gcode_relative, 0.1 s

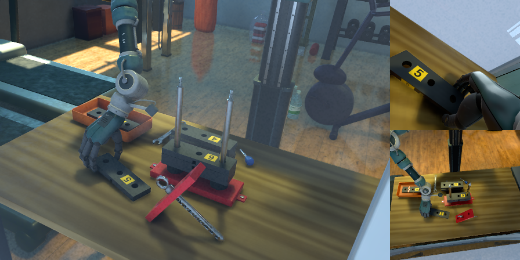R 550 -295 822, -1 -4 -100, 96 -26 0, 61, tips 17 9 125, 20 85 126, 4 85 126, -12 84 122, -27 92 108. Base. Camera 1184 241 1395, -80 -35 -49, -44 90 7

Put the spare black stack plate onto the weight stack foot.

G91 G1 X0.0 Y0.0 Z0.0 A0.0 B0.0 C0.0 S67.8
M100 (thumb) -1.1 -0.3 0.0
M100 (little) 0.1 1.4 -0.8
